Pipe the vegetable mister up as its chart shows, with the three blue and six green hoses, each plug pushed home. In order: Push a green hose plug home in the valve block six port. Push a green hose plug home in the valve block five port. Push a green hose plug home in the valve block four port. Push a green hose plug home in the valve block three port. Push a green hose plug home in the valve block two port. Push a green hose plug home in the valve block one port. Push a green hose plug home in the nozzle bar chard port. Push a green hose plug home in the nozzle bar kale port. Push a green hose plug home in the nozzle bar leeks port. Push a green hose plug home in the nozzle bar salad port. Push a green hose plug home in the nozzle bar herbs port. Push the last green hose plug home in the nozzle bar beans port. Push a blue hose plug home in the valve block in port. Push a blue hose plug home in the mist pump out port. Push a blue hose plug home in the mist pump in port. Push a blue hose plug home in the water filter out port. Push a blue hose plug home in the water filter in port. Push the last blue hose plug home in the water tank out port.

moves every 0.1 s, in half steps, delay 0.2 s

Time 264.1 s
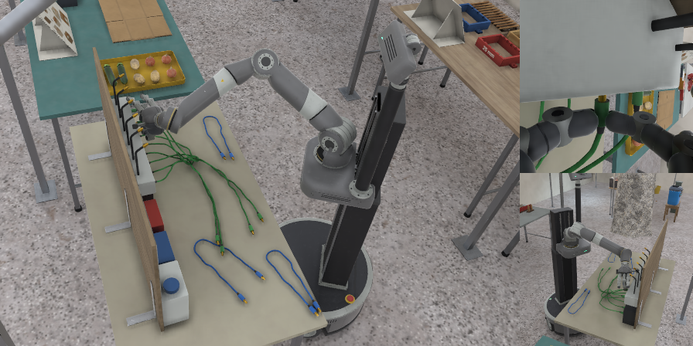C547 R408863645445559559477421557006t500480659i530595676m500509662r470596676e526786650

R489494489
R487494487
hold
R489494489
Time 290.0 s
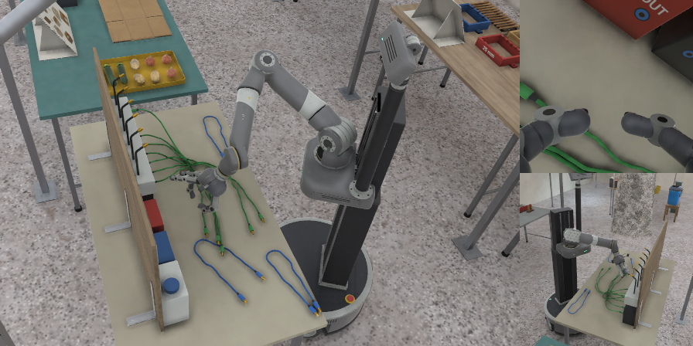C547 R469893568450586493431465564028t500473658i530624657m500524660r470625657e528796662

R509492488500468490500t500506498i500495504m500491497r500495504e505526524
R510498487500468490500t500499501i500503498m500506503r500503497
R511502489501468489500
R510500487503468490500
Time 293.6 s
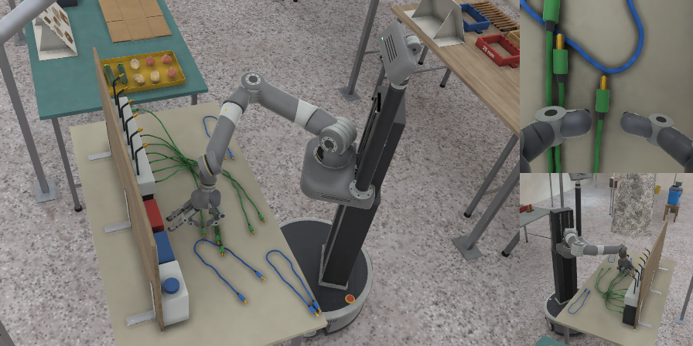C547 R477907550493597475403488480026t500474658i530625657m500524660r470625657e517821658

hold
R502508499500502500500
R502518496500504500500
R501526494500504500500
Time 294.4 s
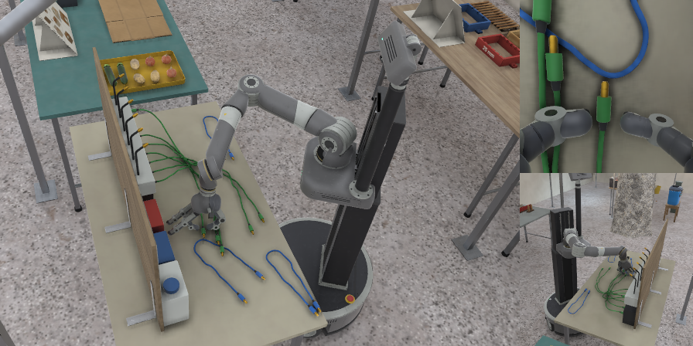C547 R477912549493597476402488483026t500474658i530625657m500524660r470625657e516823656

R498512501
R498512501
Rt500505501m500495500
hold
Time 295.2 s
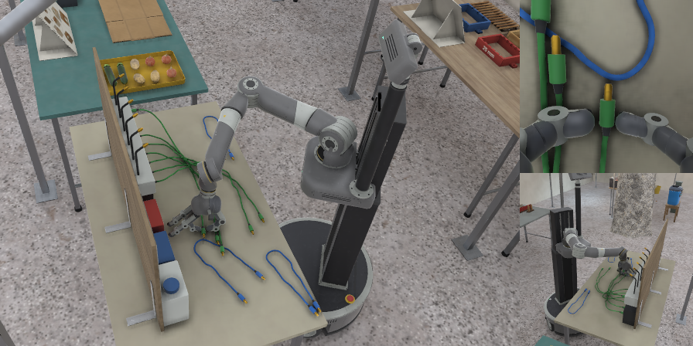C547 R478914549494597476402490483019t500477658i530625657m500519660r470625657e515825656

Rm500495500
Rm500495500
Rm500495500
Rm500495500
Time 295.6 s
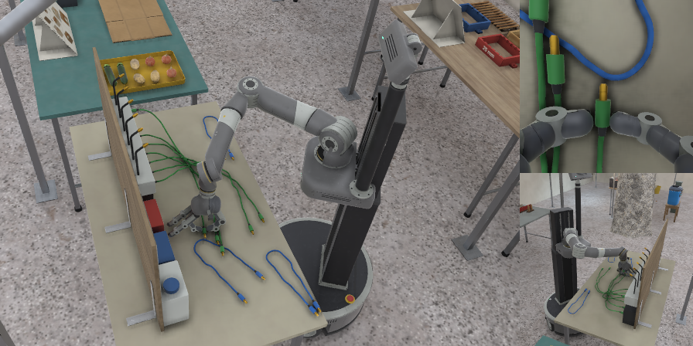C547 R477914549494597476402490483014t500475657i530625657m500513660r470625657e515825656

Rm500495500
Rt500506499i500499501m500494496r500499501
Rt500514495i500496503m500483488r500496503
Rt500521491i500492506m500474480r500492506
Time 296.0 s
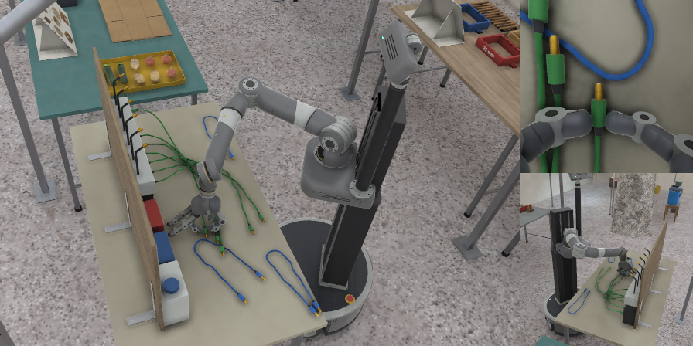C547 R477914549494597476402490483010t500475657i530625657m500508661r470625657e515825656

Rt500522489i500492506m500473479r500492506
Ri500492506r500492506
Rt500521489i500492506m500472479r500492506
Ri500492505r500492505
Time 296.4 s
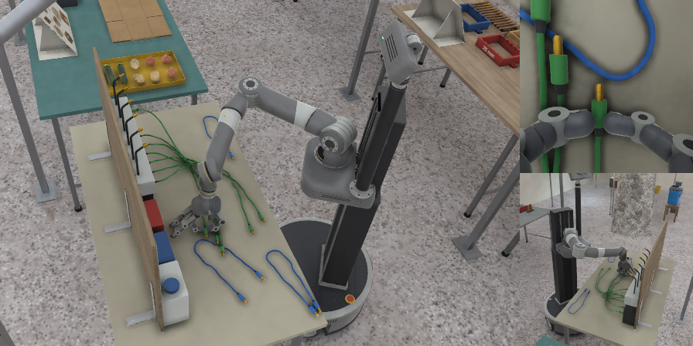C547 R478914549494597476402490483006t500477657i530617663m500507659r470617663e515825656

Rt500521489i500492505r500492505
Ri500492505m500471478r500492505
Ri500492505r500492505
Rt500522489i500492505r500492505
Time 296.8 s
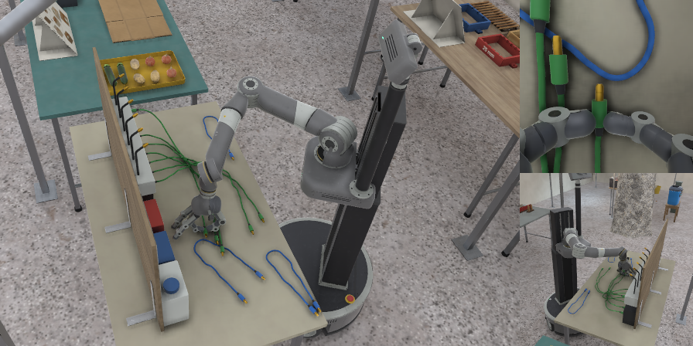C547 R478914549494597476402489483006t500478657i530607670m500507660r470609669e515825656

Ri500493504r500492505
hold
R498504501t500522488m500470477r500492505
R498494501
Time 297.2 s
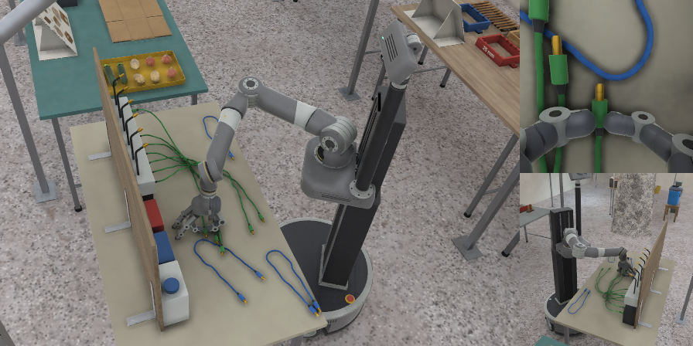C547 R477914549493597476402488483006t500478657i530598675m500507660r470606671e516825656

R497476502497502500500r500494503
R496458505492502499500
R491448522487506500500t500519490i500498500m500473480r500498501e527492542
R483444543487514503500t500516492i500496502m500477485r500494503e541490560
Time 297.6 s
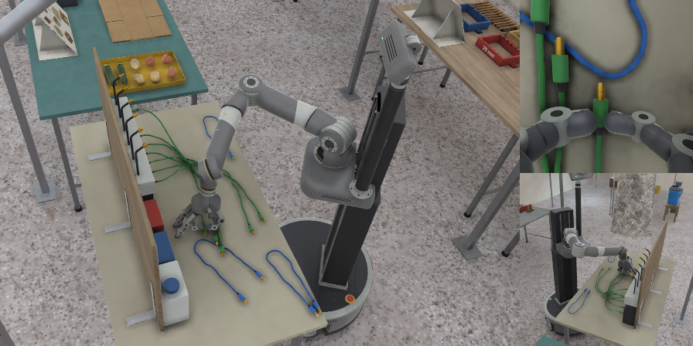C547 R477910549492596474402488484006t500479658i530597676m500508661r470599675e516823657

R481456545490516503500t500512494i500495502m500482489e535488546
R491480522r500497501e517494522
R498498504500502500500t500513493i500499500m500480487e502500503
Rt500511494m500483489
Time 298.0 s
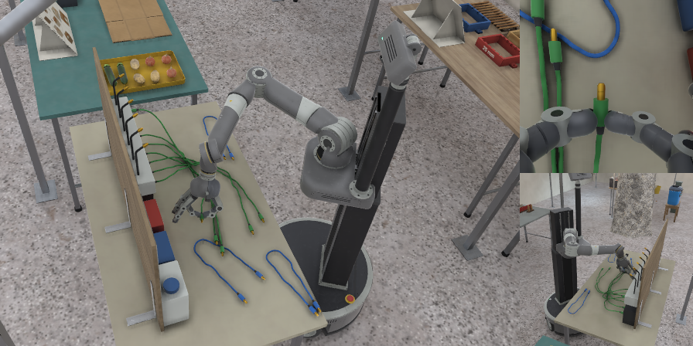C547 R474900557488594467401485494006t500479659i530593678m500508661r470594677e523820667

Ri500502499r500499500
hold
R496496505500502500500i500502499r500500499
R485480537498514504500
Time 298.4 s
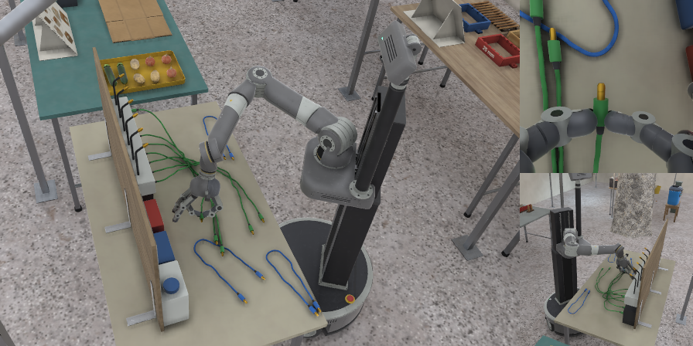C547 R474900557488594468401485494006t500479659i530593677m500508661r470593677e524820667

R471464570493528508500
R464456588493534510500t500514493m500480487r500501500e561480564
R462456589493534510500t500515491m500477484r500501500e561482557
R463456586496534511500t500517490m500474481e559474548
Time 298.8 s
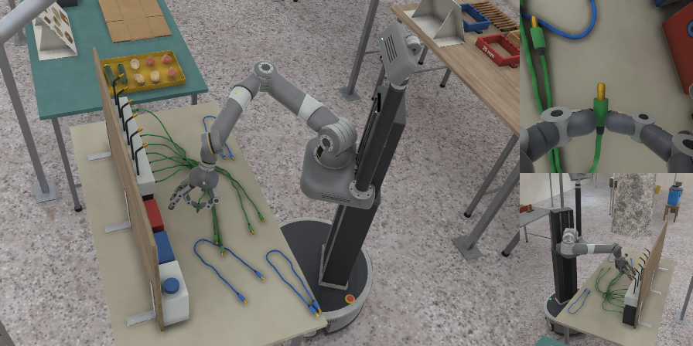C547 R469895567480592467402481509006t500479659i530594676m500508661r470594676e529817673

R464456588497534512500t500519489m500472479e558470539
R464456585497534512500t500521487m500470476e556468533
R464456585499534511500t500522487m500468475e551470527
R463456586499534511500e547470522
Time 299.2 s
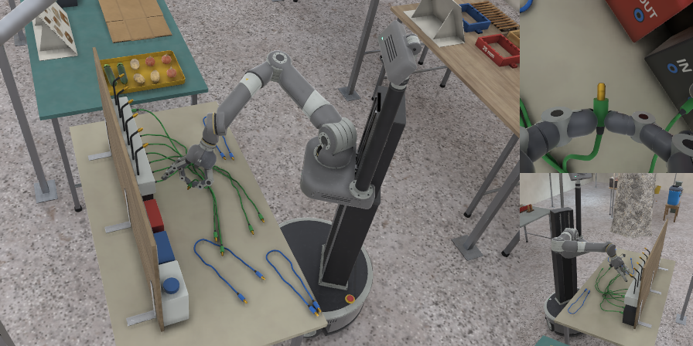C547 R461885586463589471410474535005t500479659i530594676m500508661r470595676e542812684

R463456586499532511500t500521487e543470517
R463456586501532512500e540468512
R464456585503534513500e535468506
R464456585503534513500e530468503
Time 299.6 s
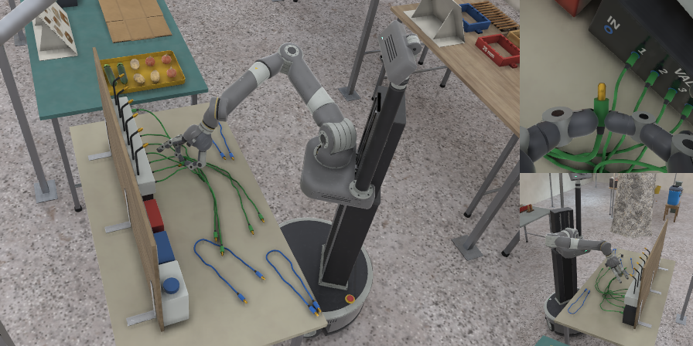C547 R452875606450585481424468556005t500480659i530594676m500508661r470595676e553805689

R464454585504532512500e524466499
R463454586504532512500e519466495
R463456584506532511500e514468492
R463460584507532510500e505468486
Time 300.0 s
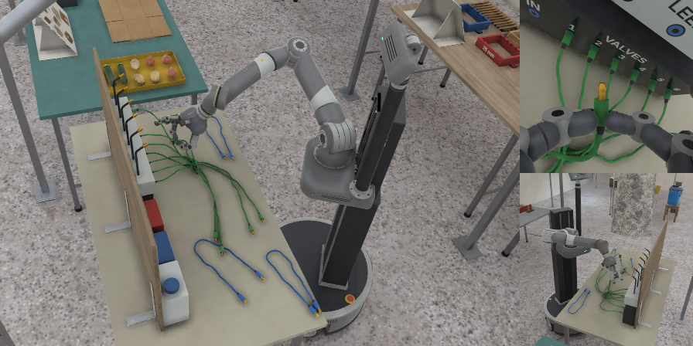C547 R444864625440580497444460573005t500480659i530594676m500508661r470595676e560798690

R462466575510530510500e494470482
R456480554517522509500
R452498532526516508500
R449514512532512506500e431486449
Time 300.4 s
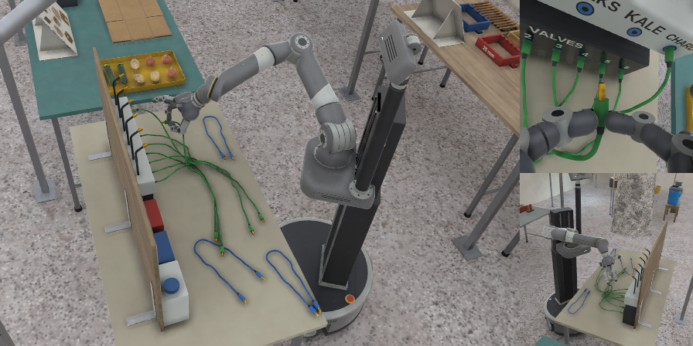C547 R435856643435575516465452581005t500480659i530594676m500508661r470595676e561792688

R444524500536508505500e420500445
R445528497538508504500e419506441
R449526496535508503500e425512442
R464518495526506505500
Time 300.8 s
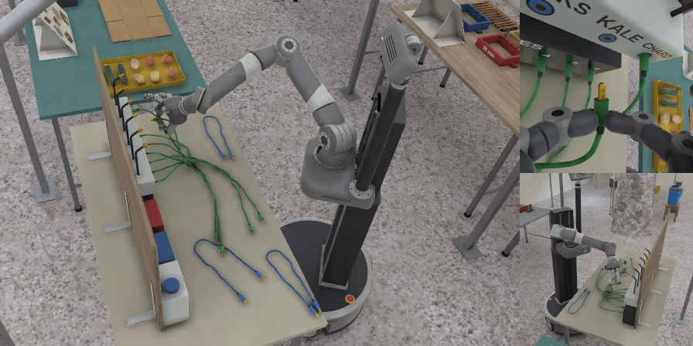C547 R422860647435564541474431567005t500480659i530594676m500508662r470595676e544790675

R478512497518504504500
R489506499
R498504497
Rt500519488m500470477
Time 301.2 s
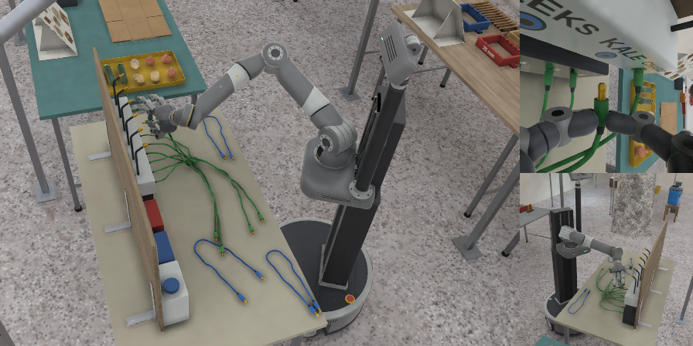C547 R416863647435556551478422558005t500480659i530594676m500508662r470595676e536792668

Rt500517490i500499500m500473480r500499501
Rt500514492i500497501m500477484r500497502
Rt500511494m500482488
Ri500499500r500499500
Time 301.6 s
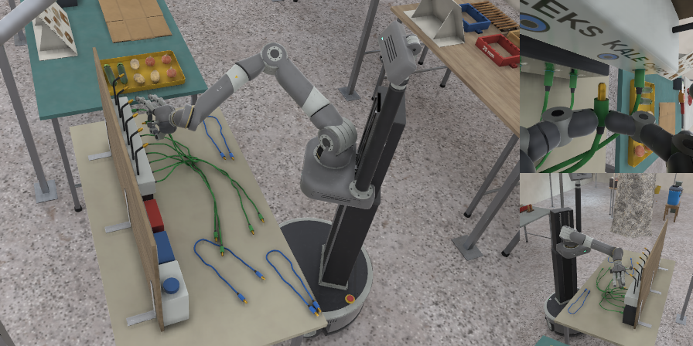C547 R416863646435556551478422558005t500480659i530593677m500508662r470594676e535792668

Ri500501500
Rr500502499
Ri500502500
hold
Rm500481487
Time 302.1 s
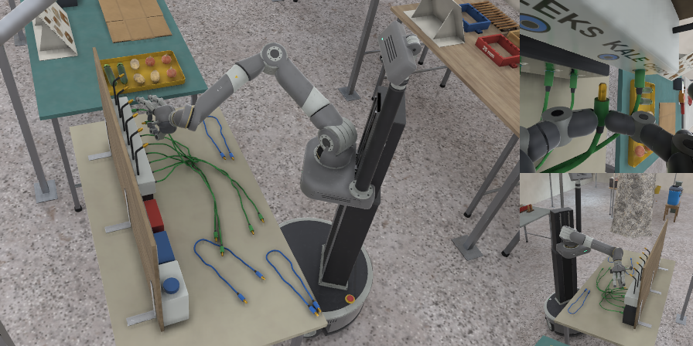C547 R416863646435556551478422558005t500479659i530593677m500508662r470593677e535792668

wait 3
Ri500500499
hold
hold
Ri500501500
hold
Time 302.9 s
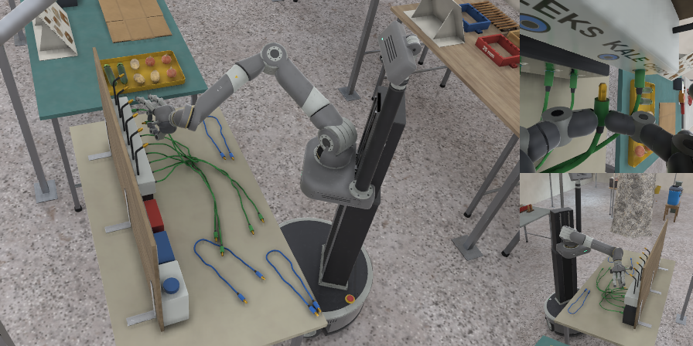C547 R416863646435556551478422558005t500479659i530594676m500508662r470594677e535792668

hold
Rm500482488
Rm500481487
hold
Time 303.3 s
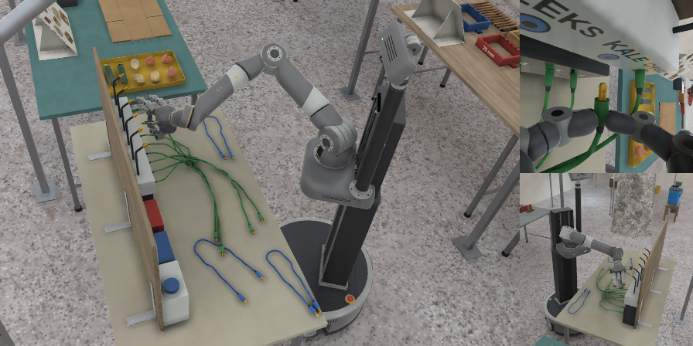C547 R416863646435556551478422558005t500479659i530595676m500508662r470594677e535792668

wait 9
Rt500511495
hold
hold
hold
hold
hold
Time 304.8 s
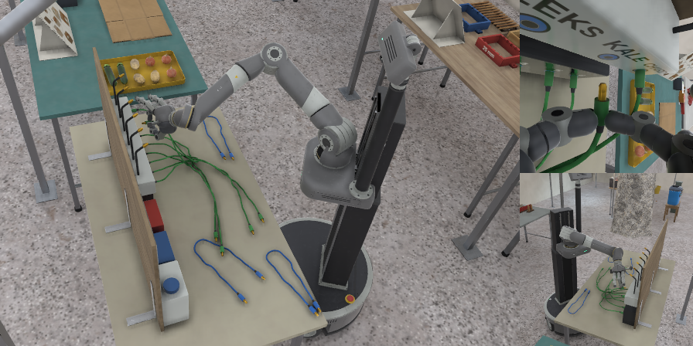C547 R416863646435556551478422558005t500479659i530595676m500508662r470594677e535792668

hold
Rt500511494m500481486
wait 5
Rt500512494m500479485
Rt500511494i500499500m500480486
hold
Rt500513493m500477483
Rt500511495m500480486r500499500
Rt500513493m500477483
R498500501502500499500t500516491i500501500m500473479r500501500
R490500500504504495500t500514493i500500501m500476482r500501500
R480500500503510490500i500499500r500499500
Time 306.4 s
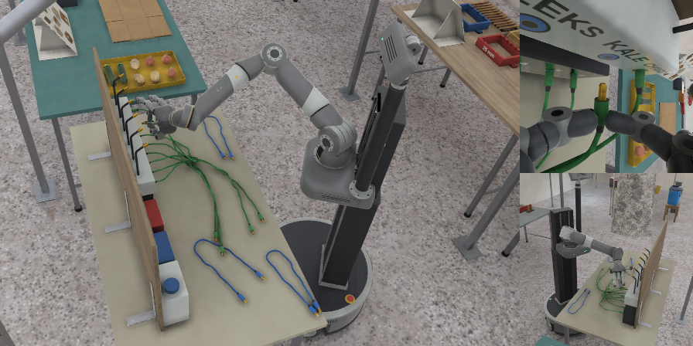C547 R416863646435556551478422558005t500479659i530594676m500508662r470593677e535792668

R476500501503512488500i500499500r500499500
R477500503506512488500t500516491m500473479
R486498501504508492500t500518490m500471476r500501500
Rt500520488i500501500m500469473
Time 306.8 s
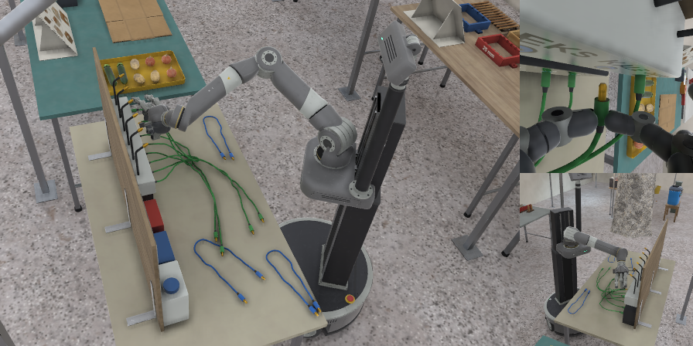C547 R411863647445560558476422557005t500479659i530593677m500508662r470593677e528794660

Rt500521488m500467472r500501500
R501500502
hold
hold
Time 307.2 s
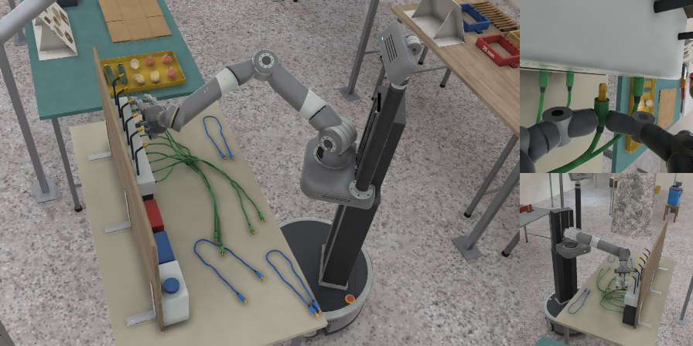C547 R411863647446560559476422558005t500480659i530594677m500508662r470594677e527794658

R496500498
R490500497
R489500496
R492500496
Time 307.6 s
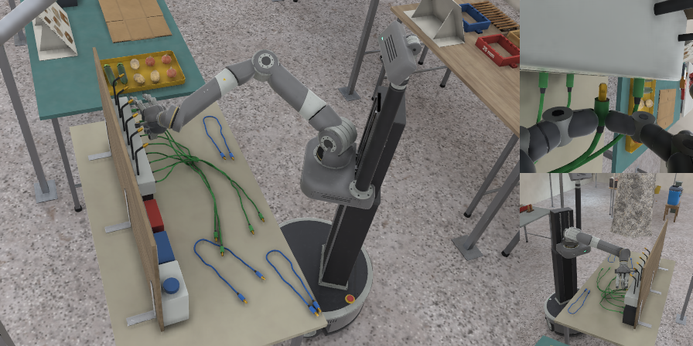C547 R410863646446560559476422557005t500480659i530594677m500508662r470595677e526794658

R492498496
R494498495
R496498495
R496496495t500518489m500469474r500499500e497508502
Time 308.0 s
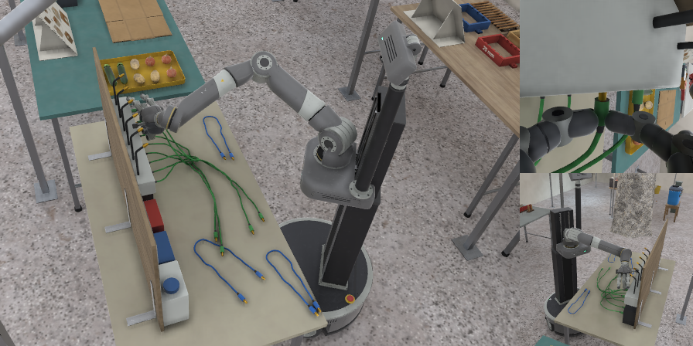C547 R408863645446560559476422557005t500480659i530594677m500508662r470595677e525795657

R498494494t500520488m500467472e500504503
R498494491
R499492488r500501500
R499490488m500467471
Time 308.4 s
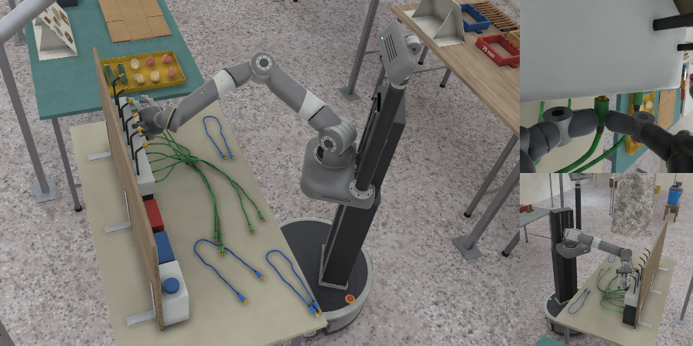C547 R408863645447560559476422557005t500480659i530594677m500508662r470594677e525796657

R496492488
R491492489
R489494489
R487494487
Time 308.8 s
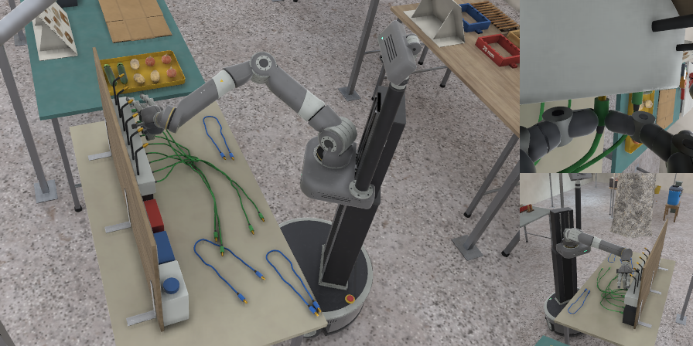C547 R408862645447560560476422557005t500480659i530594677m500508662r470595677e524795656

R487494487
hold
hold
hold
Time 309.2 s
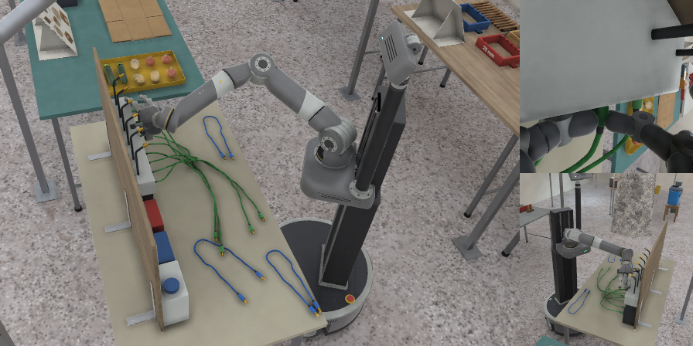C547 R407862644447560560476422557005t500480659i530594677m500508662r470595677e523796655

hold
R497494492t500512494m500480486
R501494494t500501499m500498499
Rt500499500m500501500
R499498496500496503500t500497500m500503500
R498502501497488510500t500496500m500504500
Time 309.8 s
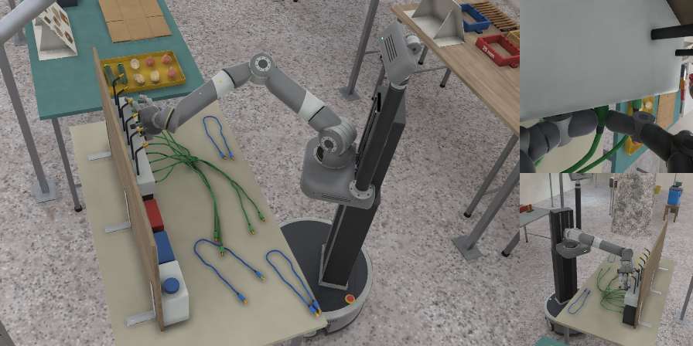C547 R407862644447560559476422557006t500479659i530594677m500508662r470595677e524796655

R499504506493480518500t500493500i500507497m500510499r500507496
R502504509491474522500t500495499i500517491m500510498r500517491e544508567
R499506506491472522500i500517490r500519489e546518570
R500508503491472522500t500500499i500516489m500503499r500516489
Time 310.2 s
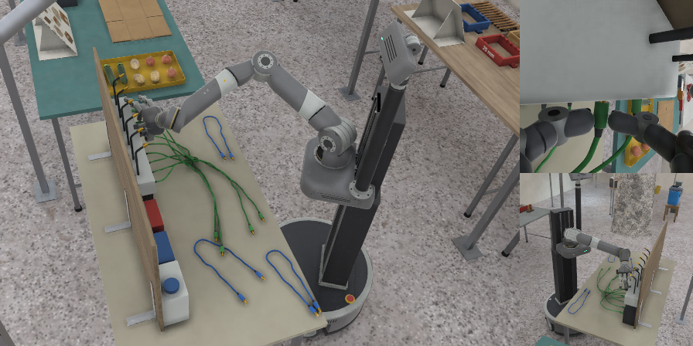C547 R406862644438557553476421557015t500475659i530596676m500513662r470596676e527795661

R500506500491474522500t500503500i500514489r500512491
R500502500494482515500t500506500i500512491r500510492
Rt500505500i500508494r500507494
hold
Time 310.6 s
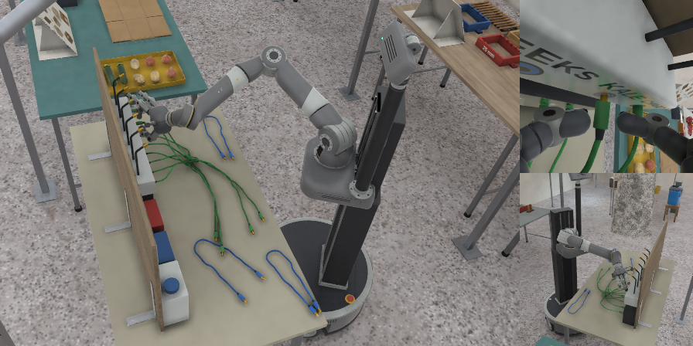C547 R406863644421549537478421557023t500473658i530616663m500520660r470617663e537799674

Rt500500499i500501499m500496500r500502498
Rt500499500m500495500
Rm500495500
Rm500495500
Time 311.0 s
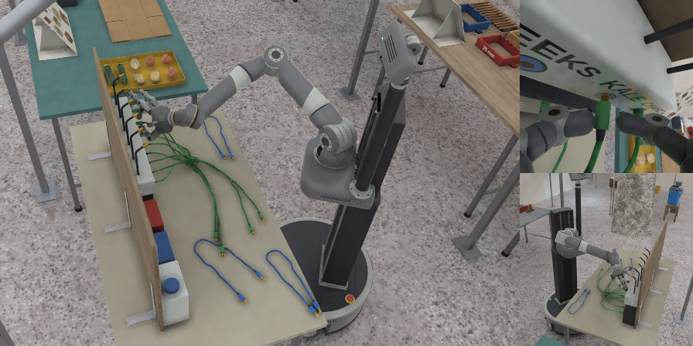C547 R406863644418547533478421557019t500477658i530625657m500519660r470624658e538800676

Rm500495500
Rm500495500
Rm500495500
Rt500505498m500495497
